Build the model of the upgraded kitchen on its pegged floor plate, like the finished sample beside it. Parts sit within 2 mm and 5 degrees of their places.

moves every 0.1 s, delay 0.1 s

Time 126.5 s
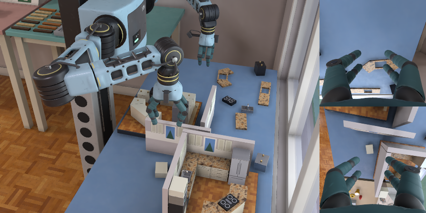C535 R506666471500600500599500488055t519464631i519536631m481536631r481464631e433623450 L552697619500600499530500595050t519533631i519467631m481467631r481533631e520632688

L564497512500531500500
L572496514500540499500
L576495515500546499500
L577495516500550499500
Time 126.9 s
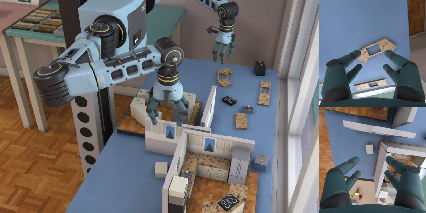C535 R506666471500600500599500488055t519464631i519536631m481536631r481464631e433623450 L575696623499600499563501577050t519533631i519467631m481467631r481533631e526634684

L577495516500551499500
L576495515500548498500
L574497514501543498500
L565502513501534498500
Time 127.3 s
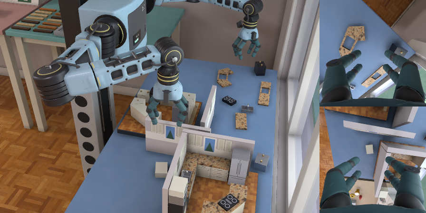C535 R506666471500600500599500488055t519464631i519536631m481536631r481464631e433622450 L601694628498600499595502531050t519533631i519467631m481467631r481533631e537637673

L553509511501524498500
L535516508501515498500
L520521505
L508517502
